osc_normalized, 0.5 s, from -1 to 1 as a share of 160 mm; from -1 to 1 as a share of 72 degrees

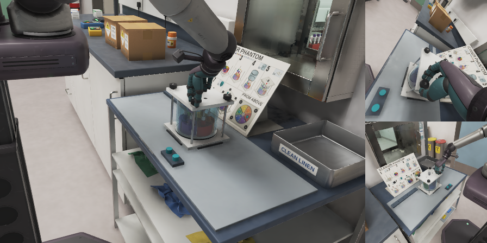R 464 -37 957, 0 5 -100, 18 98 5, 25, tips 15 26 124, 24 66 126, 6 65 126, -10 41 66, -21 40 59. Base. Camera 48 -814 1317, 39 81 -44, 91 -41 6

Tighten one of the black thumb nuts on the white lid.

[0.000, 0.000, 0.000, 0.000, 0.000, 0.000, 0.88, 0.003, 0.043, -0.015, -0.007, -0.048, -0.009, 0.000, -0.043, -0.014, 0.000, 0.000, 0.000, 0.000, 0.000, 0.000, 0.000, 0.000, 0.000]
